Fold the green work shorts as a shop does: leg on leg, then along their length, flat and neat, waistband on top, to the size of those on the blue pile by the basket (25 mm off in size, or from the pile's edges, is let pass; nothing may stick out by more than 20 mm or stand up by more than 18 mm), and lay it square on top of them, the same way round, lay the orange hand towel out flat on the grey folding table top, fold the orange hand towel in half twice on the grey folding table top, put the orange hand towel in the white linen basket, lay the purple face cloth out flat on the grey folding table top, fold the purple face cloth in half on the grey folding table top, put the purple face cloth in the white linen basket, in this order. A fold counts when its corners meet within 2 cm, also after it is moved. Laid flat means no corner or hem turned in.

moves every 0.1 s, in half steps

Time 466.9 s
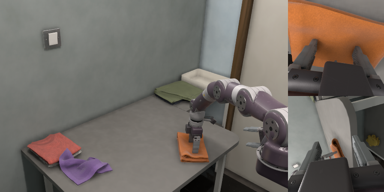C526 R636712574433535566525594476071e678627555 L569723562500600500493500600081e584622511

L502500501500482500500
L503502500500480500500
L503500500500480500500
L503500500500482500500
L504502498501482498500
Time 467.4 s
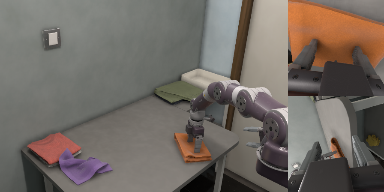C526 R636712574433535566525594476071e678627555 L570723563500600499476501597080e585623511

L507500498503480500500
L508500497500480500500
L508502497500480500500
L508502497500480500500
L510500495500480500500
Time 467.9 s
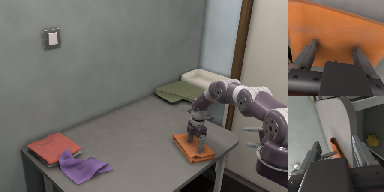C526 R636712574433535566525594476071e678627555 L572723563500600500459500591081e586622511

L511500494500480500500
L511502494500480500500
L511502494500482500500
L511500494500484500500
L512500492501484498500
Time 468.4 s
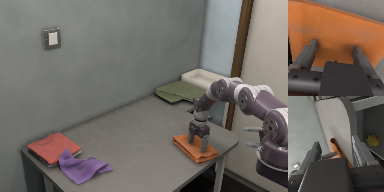C526 R636712574433535566525594476071e678627555 L574723563500600500444500583081e587621511

L512502492501486498500
L513502490500488500500
L513500488498488499500
L515502486498488499500
L517502486500490500500
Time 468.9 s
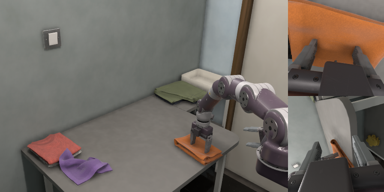C526 R636712574433535566525594476071e678627555 L577724561500600500434500576080e588618512

L519500484500492500500
L518500482500492500500
L518502482500492500500
L518502482498494499500
L517500483498496499500
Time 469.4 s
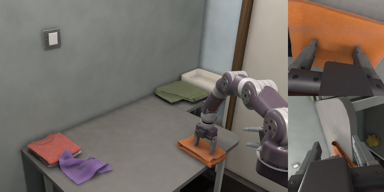C526 R636712574433535566525594476071e678627555 L582723558500600500429500571081e591614512

L513502485500496500500
L509502489
hold
hold
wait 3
R501498496 L501490496
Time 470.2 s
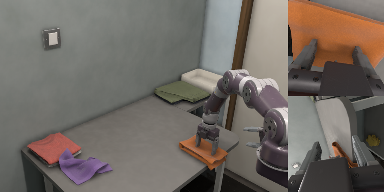C526 R636712574433535566525594476071e678627555 L583723557500600500428500570080e592613512

R502500494 L500476494
R502502489 L500462494
R502504486 L498450496498500499497
R499506483 L498442493498502499500
R494508482 L495438490500504500496
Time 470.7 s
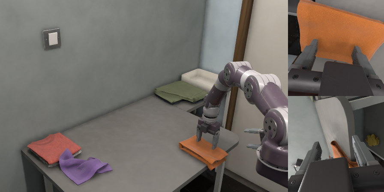C526 R637714572433535566525594476071e679629554 L583713556500600500429500570078e592603511

R491506479 L487440484500510500500
R486506477 L478442476498514499497
R483506474 L472442471498518499500
R481506473 L469444468500520500500
R481506473 L468446467499520502500
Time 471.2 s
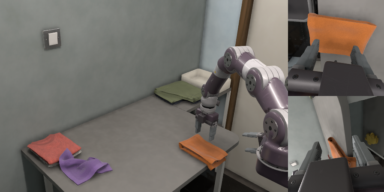C526 R633716566433535566525594476071e672632552 L578698550501600500439500579072e588587506

R481506473 L469450465499522502496
R481506476 L470452464499522502500
R483506477 L472454462498522499500
R483504477 L469454460498522499500
R481504476 L468456457499524502496
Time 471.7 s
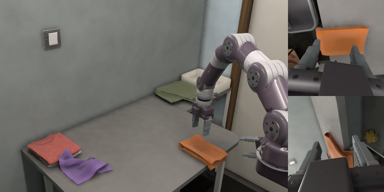C526 R627718560433534565524594476071e660636549 L570685541501600500456500590068e584575498

R480504477501500498500 L468458454499526502500
R480504477 L470460453500526500500
R481506476 L468462451500526500500
R481504479 L468464451499526502496
R480504480 L469464450497524500500
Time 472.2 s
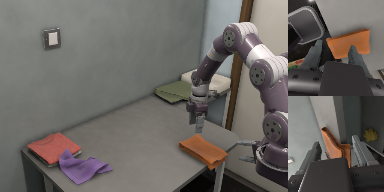C526 R621720554433534565524594476071e642638539 L561675529500600500479500598060e581564488

R479504479 L469466450497524500500
R479504479501500498500 L471470448499524502500
R479502479503500500500 L473472448500524500495
R477502480 L475472447500522500500
R479504482 L476476448499520502500
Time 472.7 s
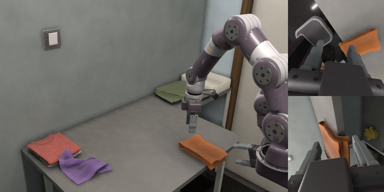C526 R615721548433534566524594476071e629639521 L554667515500600500501500600055e578556478

R486502488e473504464 L486486467497514500500
Re477510490 L496494489e498502496
R500498500502500501500 L500496497499502502500e497496500
R490500494 L494490476499508502497
R482502484502500501500 L485482456500516500500
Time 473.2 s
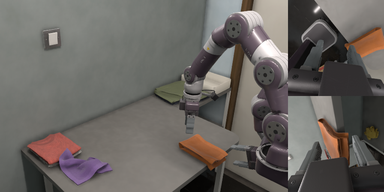C526 R612722546432533566524594477071e624641515 L551664510500600499510501600052e577553474

R486502485e478508468 L487486463500512500500e496490478
Re479508490
R500500500e482510500 L501498496500502500500e499504502
R493500496502500501500e486506485 L496492483500508500500
R485500490e493502468 L489486467499512502500
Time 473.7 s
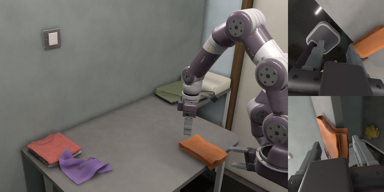C526 R610723544432533566523595477071e619642509 L549662504500600500518500598052e577551469

R488500490e494502476 L492490469499510502500
Re487506491 L499494486500504500500
R501498498e483510498 L501498496500502500497e499502502
R497498497502500501500e488506492 L497496492500504500497
R494500495e497502485 L496496483500506500500
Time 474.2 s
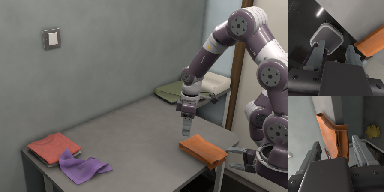C526 R608723543432532566523595478071e616643505 L547661499500600500523500597049e577549466

R495500493e502500489 L499494483
L502496491
hold
hold
hold
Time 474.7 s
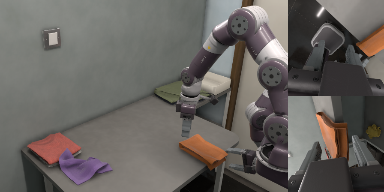C526 R607723542432531567522595478071e616643504 L547661497500600500525500597049e577549466

hold
hold
hold
hold
R502500501
L503498500
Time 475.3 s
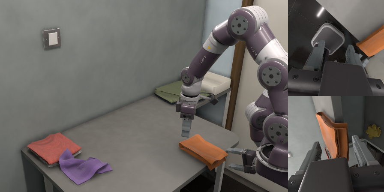C526 R607723542432531567522595478071e616643504 L547661497500600500525500597049e577549466

hold
R503498500 L503498500
hold
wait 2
Re492506503
Re483510504
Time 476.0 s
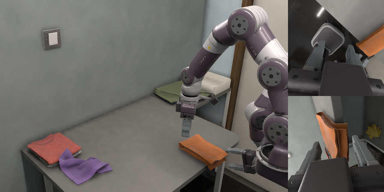C526 R607723542432531567522595478071e616644504 L547661497500600500525500597049e577549466

R498502499502500501505e487516500 Le498500499
R497510497505500504500e502524491
R497512497506500505500e505522491 Le499502502
Re497516497
Re487508502
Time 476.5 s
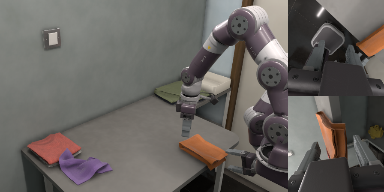C526 R606725542432528567520596481076e615648503 L547660497500600500525500597049e577549466

R498502499500500503509e487512500 Le499500502
R493510499503500505500e496522499
R486512504506500505500
R481508510506500505500
R477504517
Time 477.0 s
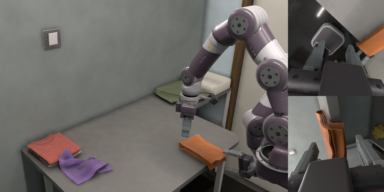C526 R602727543430522568516598485085e615652504 L547660497500600500525500597049e577549466

R473502522502500501500
R475500523502500501500
R480498520
R488498514
hold
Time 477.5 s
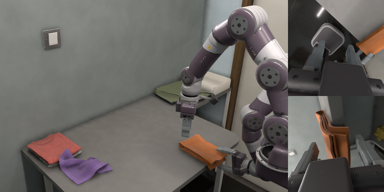C526 R597727549430521569515598485085e614651513 L547661497500600500525500597049e577549466

hold
hold
hold
R501498498500500500489
R501496498500500500478
R501494498
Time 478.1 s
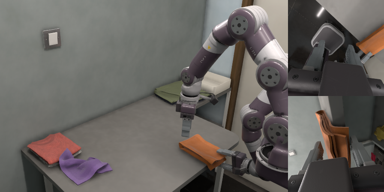C526 R597727549430521568515598485063e614651513 L547661497500600500525500597049e577549466

R503494500500500500490
R503494500
R501494498499500502489
hold
R500496500500500500490
